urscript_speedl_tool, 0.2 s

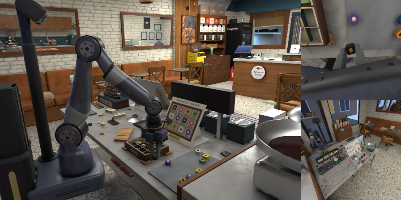R 6 478 846, 1 100 0, 79 -1 -61, 24. Base. Camera 561, -1 26 97, 100 3 0

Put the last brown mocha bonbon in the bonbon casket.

speedl(in_tool([0.150, -0.183, -0.041, -0.02, -0.01, 0.38]), a=5)
rq_move(201)
set_base([0.000, 0.000, 0.00])
